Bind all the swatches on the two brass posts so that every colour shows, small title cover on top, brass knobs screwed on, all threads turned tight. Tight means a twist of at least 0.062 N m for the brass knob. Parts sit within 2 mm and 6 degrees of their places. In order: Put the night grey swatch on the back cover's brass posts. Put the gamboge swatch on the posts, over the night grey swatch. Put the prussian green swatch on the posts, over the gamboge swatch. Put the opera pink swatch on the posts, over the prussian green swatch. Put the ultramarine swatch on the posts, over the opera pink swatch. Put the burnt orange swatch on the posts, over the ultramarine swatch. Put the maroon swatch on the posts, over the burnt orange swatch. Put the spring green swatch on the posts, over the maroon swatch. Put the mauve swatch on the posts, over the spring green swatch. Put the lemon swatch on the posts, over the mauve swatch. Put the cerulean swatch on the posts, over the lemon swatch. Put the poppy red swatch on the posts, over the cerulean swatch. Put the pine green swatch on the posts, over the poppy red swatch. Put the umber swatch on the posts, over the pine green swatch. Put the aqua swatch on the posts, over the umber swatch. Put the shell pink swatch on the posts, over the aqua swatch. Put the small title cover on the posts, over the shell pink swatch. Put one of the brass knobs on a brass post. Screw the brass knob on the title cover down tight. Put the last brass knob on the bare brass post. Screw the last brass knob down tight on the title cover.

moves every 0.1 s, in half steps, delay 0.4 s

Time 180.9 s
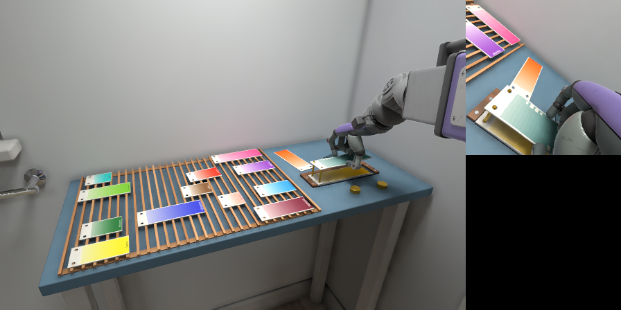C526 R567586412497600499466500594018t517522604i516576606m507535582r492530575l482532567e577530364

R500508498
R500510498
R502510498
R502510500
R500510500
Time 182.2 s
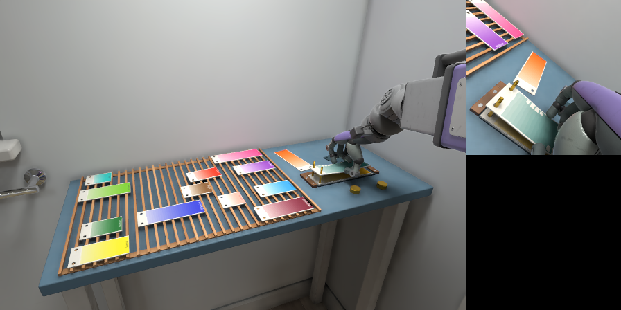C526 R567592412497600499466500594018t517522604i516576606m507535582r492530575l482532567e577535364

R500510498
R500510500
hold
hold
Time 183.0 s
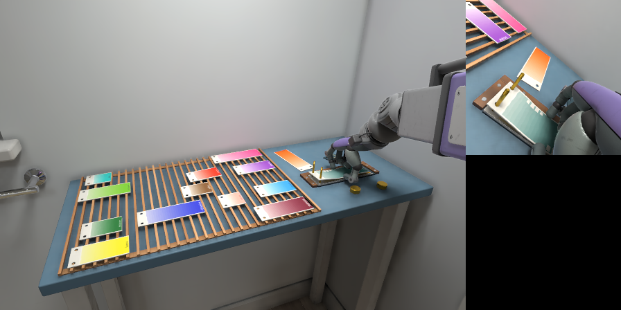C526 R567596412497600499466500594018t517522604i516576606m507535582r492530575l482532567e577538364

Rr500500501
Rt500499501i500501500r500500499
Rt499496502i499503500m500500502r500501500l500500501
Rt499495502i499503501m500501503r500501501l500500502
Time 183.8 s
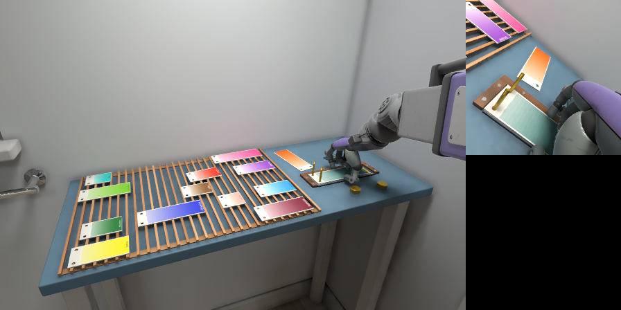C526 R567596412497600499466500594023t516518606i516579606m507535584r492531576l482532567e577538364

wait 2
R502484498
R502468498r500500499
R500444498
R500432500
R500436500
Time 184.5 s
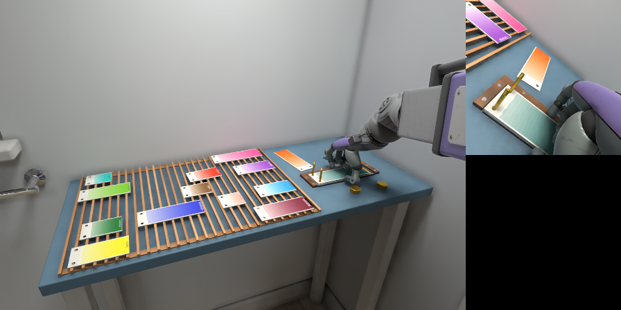C526 R567595412497600499466500594025t516517606i516579605m507536586r491531579l482532570e577538364

R500452500
R500472498
R500488498
hold
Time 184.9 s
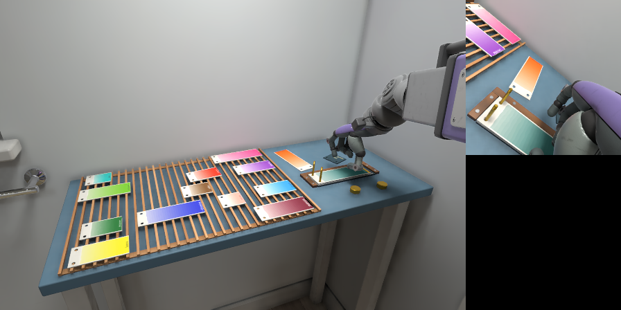C526 R567585412497600499466500594025t516517606i516579605m507536586r491531578l482532570e577530363

hold
R489494502t499497501i499501503
R474490508t499494505i499505508
R449490516498500498500t499491510i499508512
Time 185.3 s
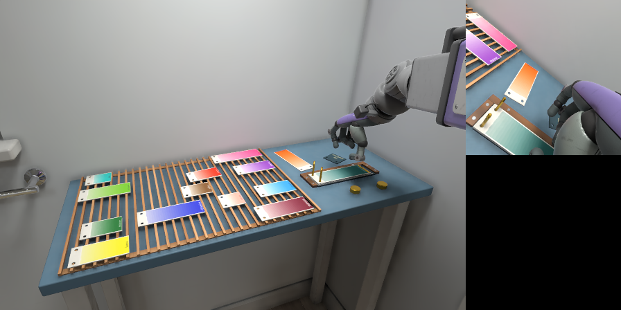C526 R567580412497600499466500594025t516517606i516579605m507536586r491531578l482532570e577525363

R429494525t500491512i500509513
R410496530496500497500t499490510i500507509
R401498532496500497500t502490505i501507503
R395498535496500497500t503489502i501510498
R395500535496500497500t502489501i500511497
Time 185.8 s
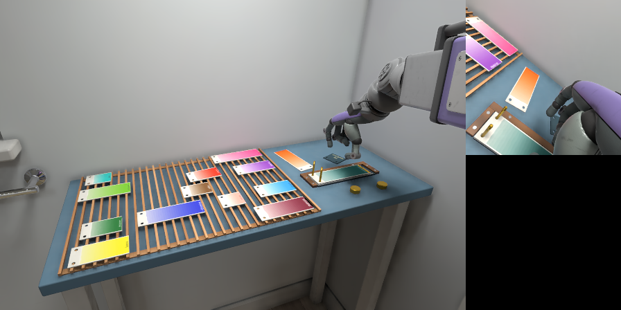C526 R562579413497600498466501594033t515511612i515584613m507536586r491531578l482532570e573524365

R397500535496500497500
R397500534496500497500t498496500
R395504535496500497500
R397510534t498499500
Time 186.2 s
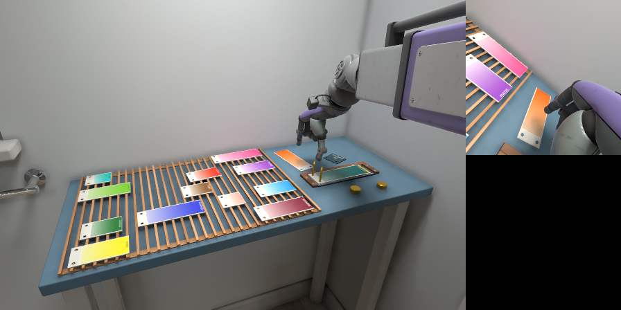C526 R541579421500600495466504594055t517497622i516597620m507536586r491531578l482532570e552523374

R408522531498500498500
R423532524498500498500
R451536516
R477532506
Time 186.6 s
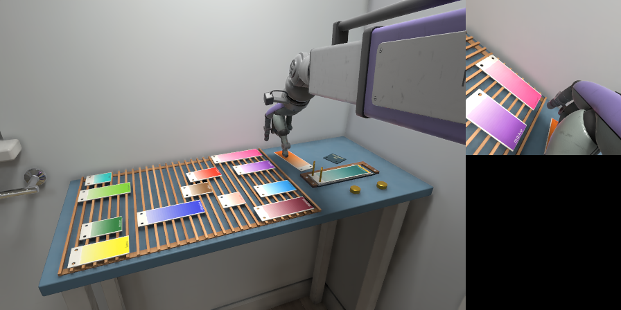C526 R521580427502600492466508594063t516491622i515603619m507536586r491531578l482532570e534523383

R496520501
hold
hold
hold
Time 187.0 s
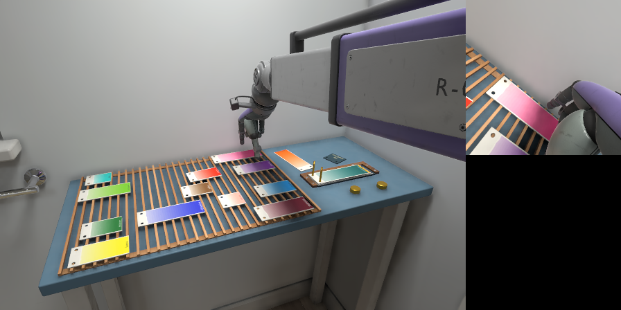C526 R507586432504600491467510594064t515490622i515603619m507536586r491531578l482532570e523529388

hold
hold
hold
R502496498
hold
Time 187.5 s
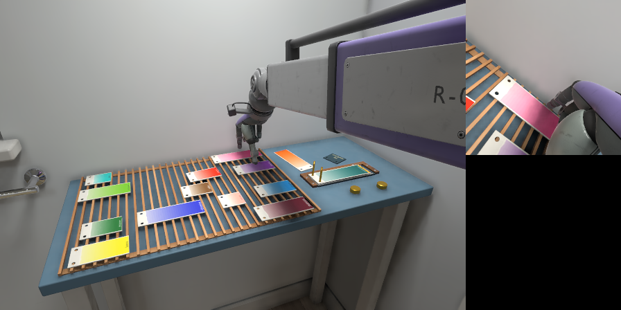C526 R507588432503600491467509594064t515490622i515603619m507536586r491531578l482532570e523530388

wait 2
R499506508
R498514514
R498520514
R499518504
R497512491
R495504483
R494500477
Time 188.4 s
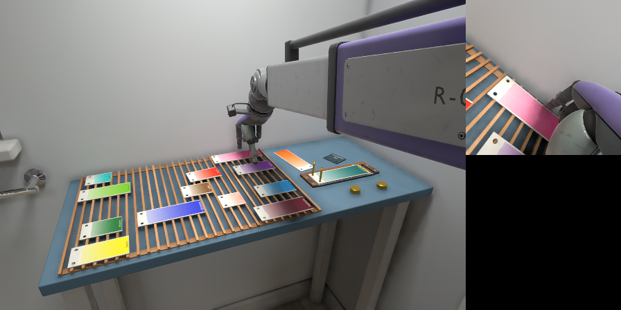C526 R506590434504600491467509594064t515490622i515603619m507536586r491531578l482532570e523532390

R492500474i501498501
R492500474i502497501
R492498476498500500500
R495494483
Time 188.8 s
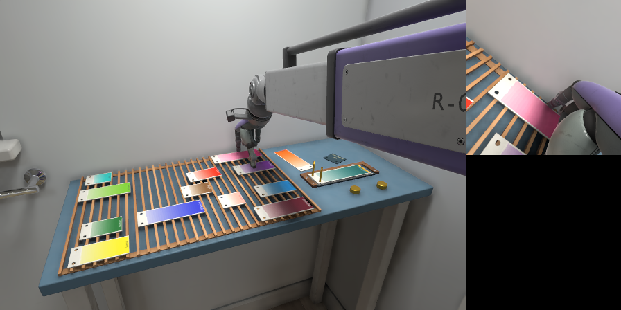C526 R506592433503600492467509594065t515490622i514605618m507536586r491531578l482532570e522533388

R497488491i501497502
R500478498
R502472500i499500500
R502478498
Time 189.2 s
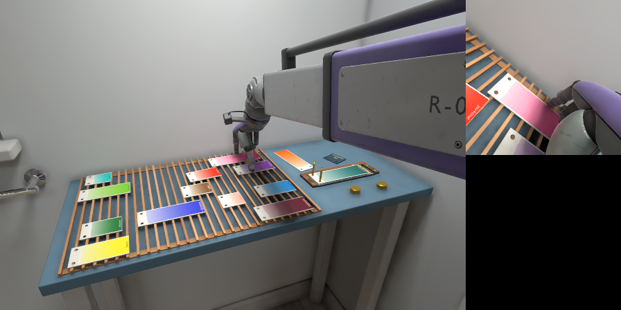C526 R504592429503600492467509594064t515490622i515604618m507536586r491531578l482532570e521533384

hold
Ri500501500
hold
hold
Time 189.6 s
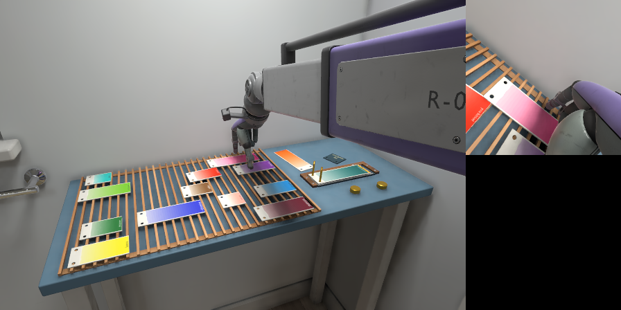C526 R504588428504600491467510594063t515490622i516602619m507536586r491531578l482532570e521530384

R498498500t500503500i500497501
R496498499502500500500t500507500i500494502
R492498501t500510500i500491503
R490498500504500503500t500510500i499490502
R488498500504500503500t500509497i499489495
R486498500506500503500t500511490i500490490
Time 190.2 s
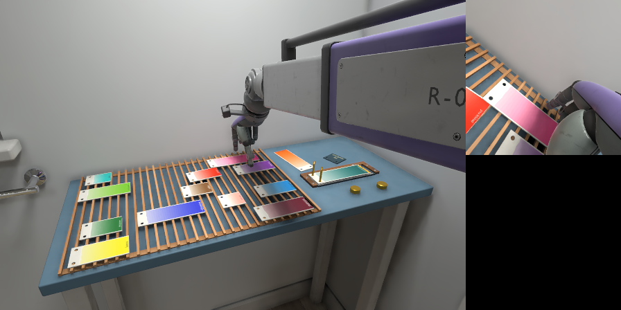C526 R503587428504600491467509594059t515494622i516600620m507536586r491531578l482532570e521529384

R482500501506500501500t500510488i501490485
R478500500506500503500t500508488i500497493
R478502500506500503500t501505493i501497493
R480504501506500503500t500502499i500497499
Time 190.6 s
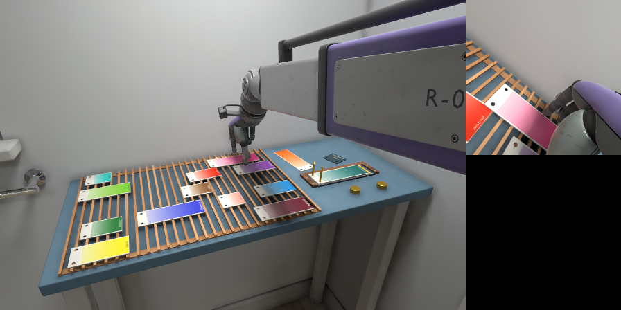C526 R501587428502600493467507594041t515505621i515587620m507536586r491531578l482532570e520530383

R482508501506500501500t500510498i502487495m500499497r500499497l501499498
R486508502t500501499i500499499m500501500r500500499l500500501
R490508500504500501500t501509497i501494497m500500499r500500498l501500499
R494508501t500497500i499506500m500501502r500501501l500501502
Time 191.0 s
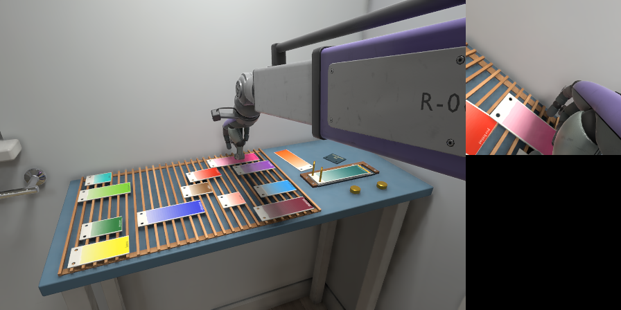C526 R496588429501600497467503594027t516515608i516580607m507536586r491531578l482532570e516532382

R496508499t500497500
R500506498
R500502498
hold
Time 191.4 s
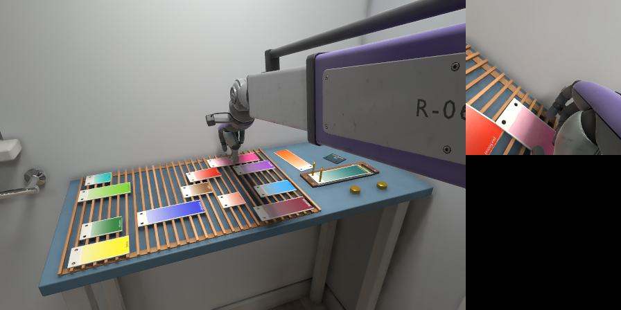C526 R494590429501600500467500594018t516522606i517574605m507536586r491531578l482532569e514534381

hold
R502498498
R502500498
R502506502
R499514506500498502500
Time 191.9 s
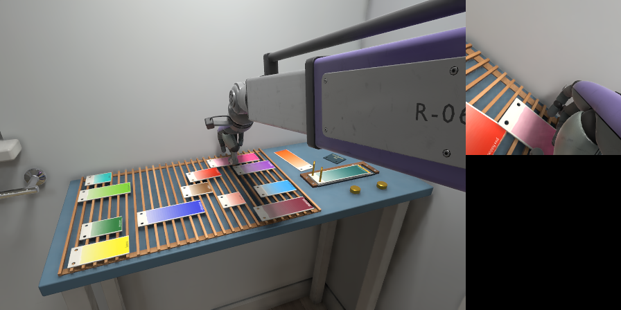C526 R493591429501600500467500594025t516517607i516579605m507536587r491532579l482533570e513535381

R499520506
R501520504
R502512500
hold
hold
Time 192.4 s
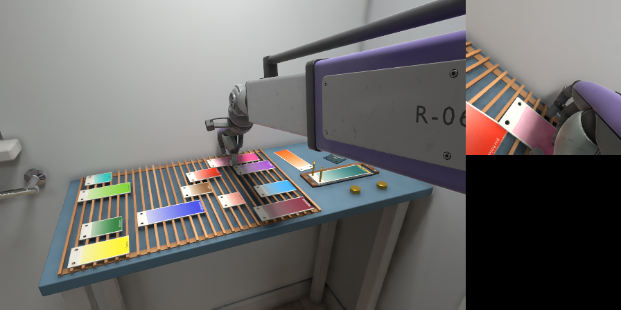C526 R493594430500600500466500594025t516517607i516579605m507536587r491532579l482533570e514537382

hold
hold
Rt501502499i501497500
Rt501504498i501495500
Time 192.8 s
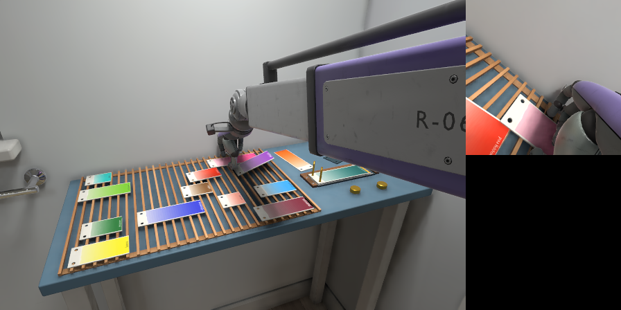C526 R493596431500600500466500594025t516518606i516579605m507536587r491532579l482533570e514539383

Rt501504498
Rt500504499i500495500
Rt500501500i500499499m500499499r500499498l501500499
Rm500499497r500499496l501499498
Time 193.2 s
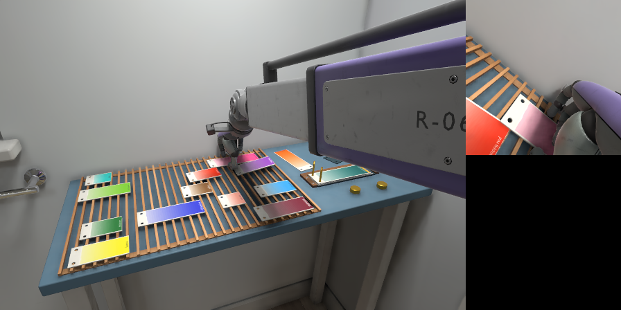C526 R493596431500600500466500594022t516520606i517577605m507536587r491532579l482533570e514539383

Rl501499498
Ri500498500m500499497r500499496l501499498
Rt500502499
hold
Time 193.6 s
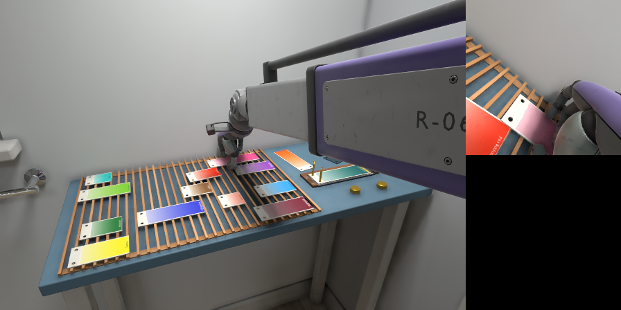C526 R493596431500600500466500594019t517521605i517576605m507536586r491531577l482532569e514539383

Rm500500499
Rt500501500
hold
R500496500
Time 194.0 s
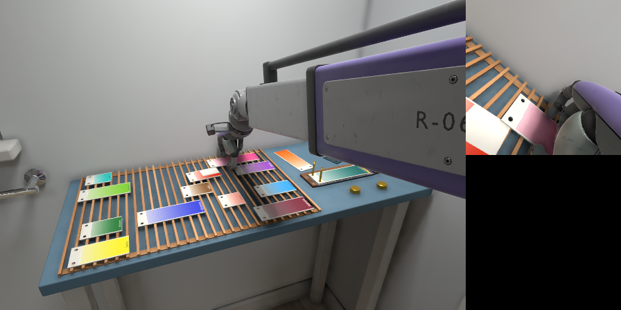C526 R493596431500600500466500594019t517521605i517576605m507535583r491530575l482531567e514539383

R502484498
R504466499
R515442494
R528426490
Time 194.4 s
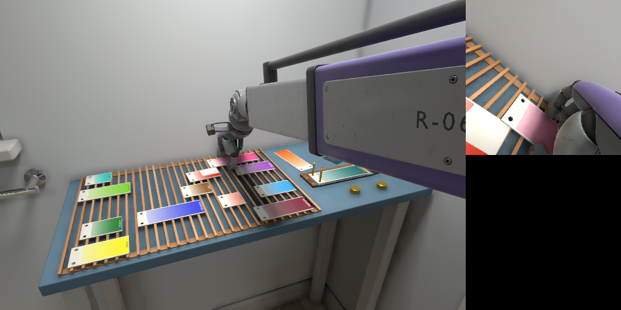C526 R493596431500600500466500594019t517521605i517575605m507535582r491530575l482531567e514539383

R558428483
R585442478
R604464473
R613484468
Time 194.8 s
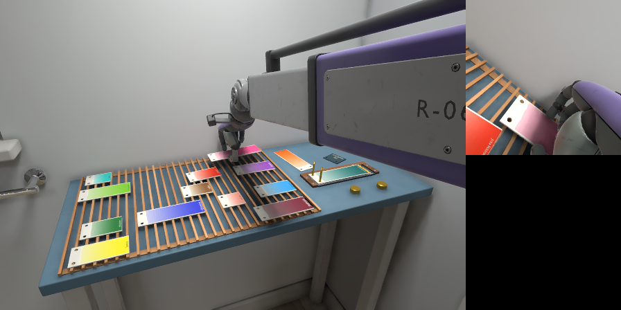C526 R495586430500600500466500594019t517521605i517575605m507535582r491530575l482531567e516531381

R615496466
R617500469500502498500
R617500469
R617500469
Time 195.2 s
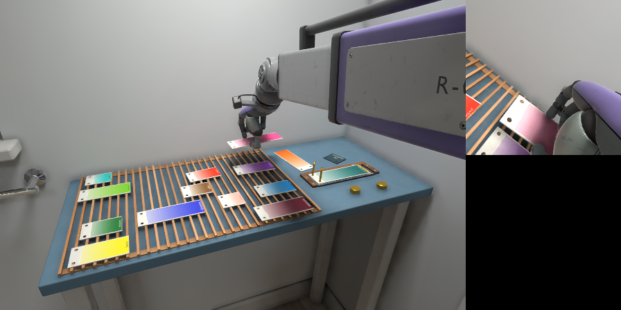C526 R511579426499600500466500594019t517521605i517575605m507535582r491530575l482531567e527524378

R615498468
R615498468
R609498469
R600500470
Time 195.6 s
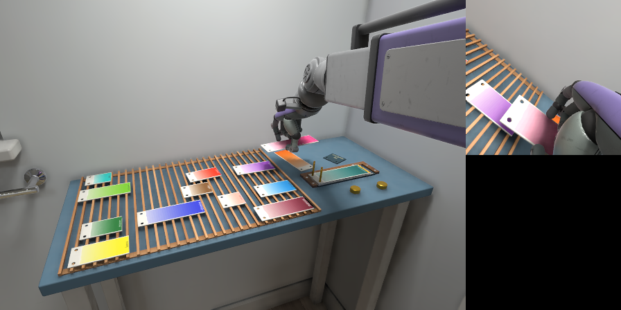C526 R533579420500600500466500594019t517521605i517575605m507535582r491530575l482531567e546524371

R579502479
R553508485
R528508492
hold
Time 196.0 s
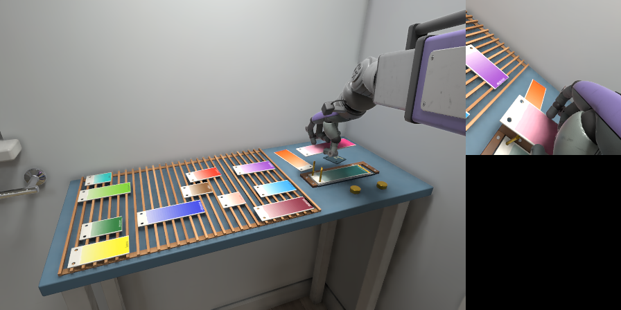C526 R557579413500600500466500594019t517521605i517575605m507535582r491530575l482531567e568523364

hold
hold
hold
hold
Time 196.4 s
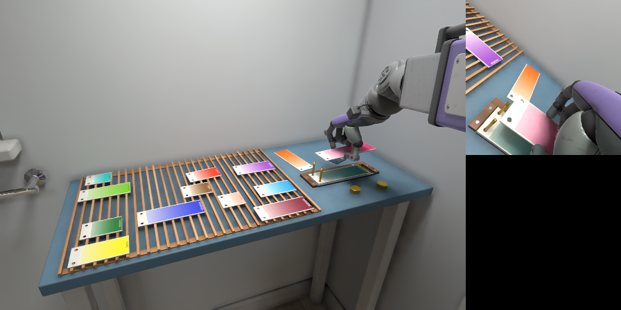C526 R564580411500600500466500594019t517521605i517575605m507535582r491530575l482531567e573524362

R500500500
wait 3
R494504497
R489510494500500502500
R485512493
R487512494
R490510496500498500500
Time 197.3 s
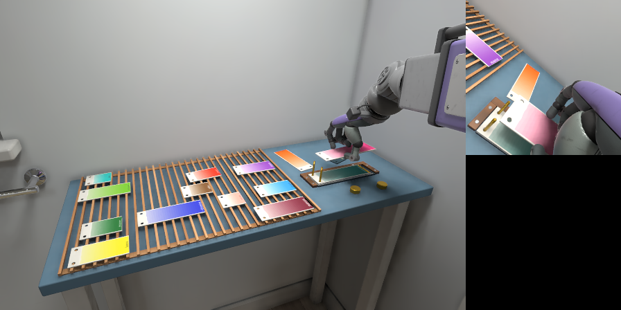C526 R564580411500600500466500594019t517521605i517575605m507535582r491530575l482531567e573525362

R496510497
R500508500
R500508498
R500508498
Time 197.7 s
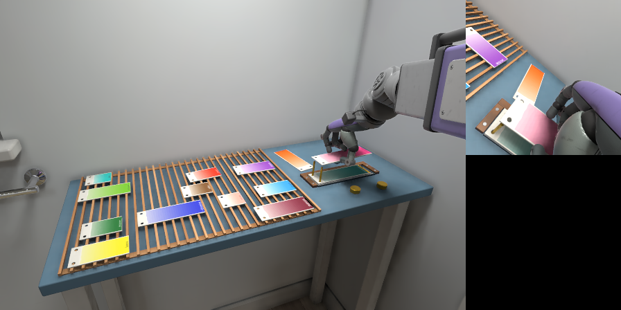C526 R561583410500600500466500594019t517521605i517575605m507535582r491530575l482531567e571527361

R500510498
hold
hold
hold
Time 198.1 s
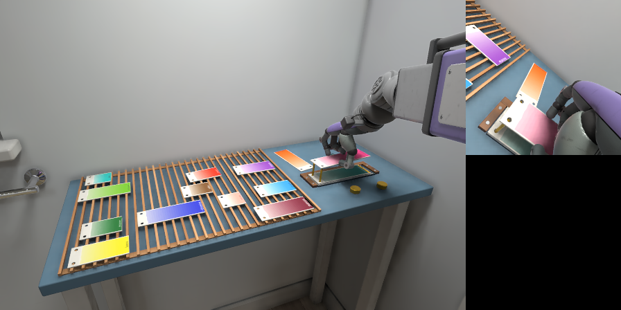C526 R561585410500600500466500594019t517521605i517575605m507535582r491530575l482531567e571529361

R500502500
R500504500
R500508500
R500508498
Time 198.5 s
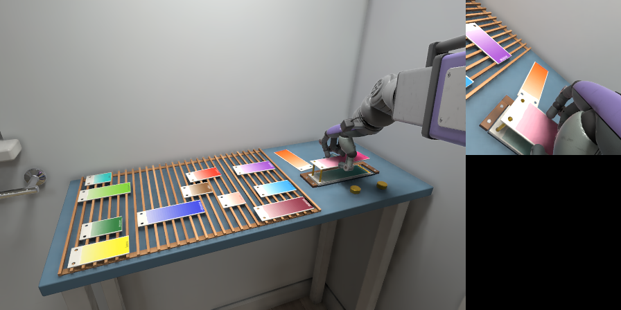C526 R561586410500600500466500594019t517521605i517575605m507535582r491530575l482531567e571529361

R502508498
R502508498
R500510500
R500510500
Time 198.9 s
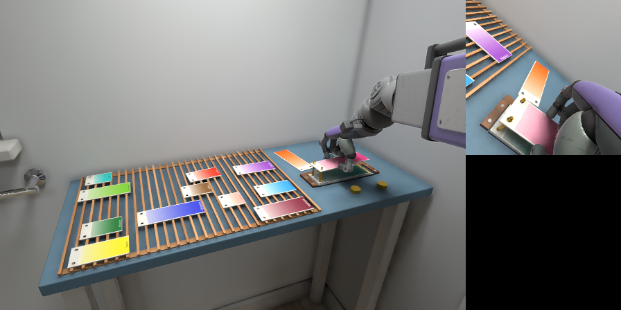C526 R561587410500600500466500594019t517521605i517575605m507535582r491530575l482531567e571530362

R500508500
R500508498
R500510498
R500510498
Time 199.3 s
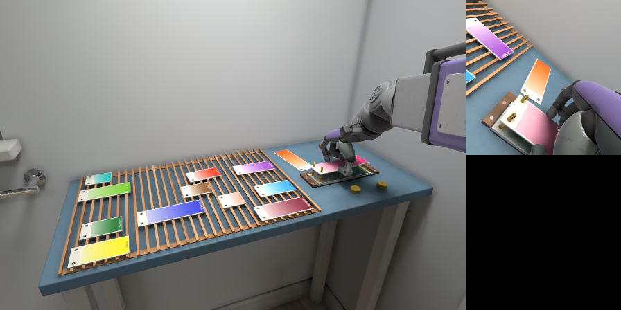C526 R561589410500600500466500594019t517521605i517575605m507535582r491530575l482531567e571532362

R500510500
R500508500
R500508500
R500508498
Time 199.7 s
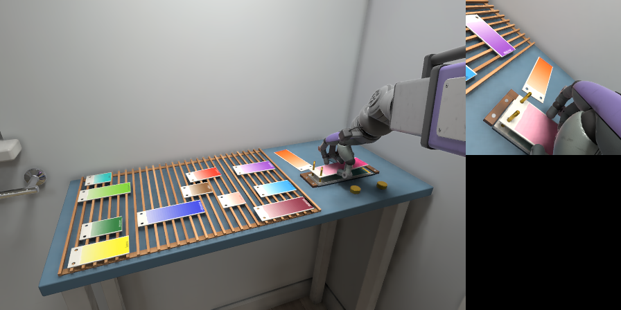C526 R561592410500600500466500594019t517521605i517575605m507535582r491530575l482531567e571534362

R500510498
R500510498
hold
hold
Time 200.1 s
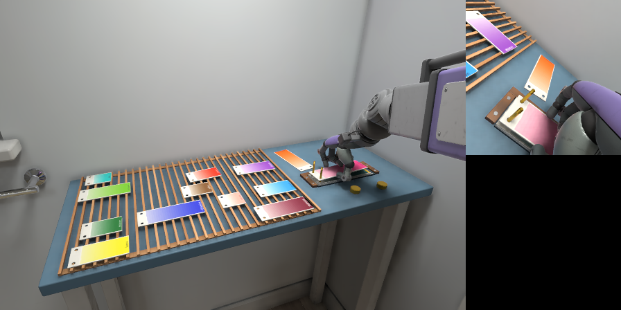C526 R561593410500600500466500594019t517521605i517575605m507535582r491530575l482531567e571535362

hold
Ri500499500
Rt500501500r500500499
Rt500499500i500501500r500500501
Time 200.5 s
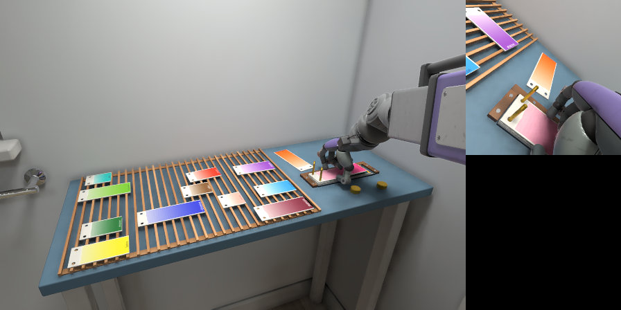C526 R561595410500600500466500594019t517521605i517575605m507535582r491530575l482531567e571537362

Rr499500500
Rt500499501i500502500r500500499
Rt499497501i499503500m500501502r500500501l500501502
Rt499497501m500501503r500501502
Ri500502500m500501504l500501502
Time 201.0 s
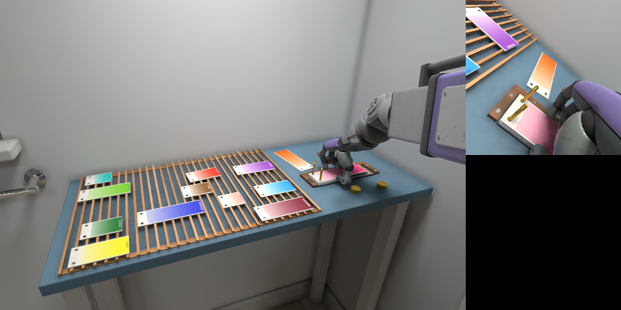C526 R561595410500600500466500594019t517521605i517576605m507535582r491530575l482531567e571537362

Rl500501502
hold
Rl500500502
hold
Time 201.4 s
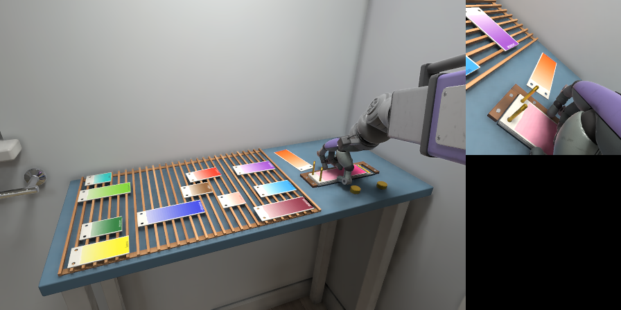C526 R561595410500600500466500594025t516517606i516579605m507536586r491531578l482532569e571537362

hold
R498482500i500499500
R492464497
R470446487
R443440476
R413454465
R395474458
